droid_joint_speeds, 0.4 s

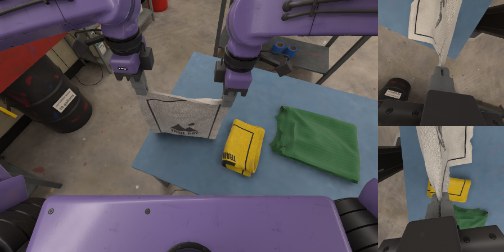R joints 145 34 55 118 -20 -89 4, 378 -102 1166, -7 1 -100, 99 -9 -7, 6. L joints 120 44 82 114 -23 -116 13, 400 126 1189, -7 0 -100, -99 9 7, 3. Torso joints 840. Base. Head 0 63. Camera 113 0 1536, 45 0 -89, 0 -100 0

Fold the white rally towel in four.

[-0.18, -0.01, -0.07, 0.34, -0.14, 0.32, 0.07, 0.92, -0.24, 0.15, -0.07, 0.38, -0.13, 0.20, 0.07, 0.99, 0.001, 0.000, 0.000, 0.000, 0.00, 0.00]
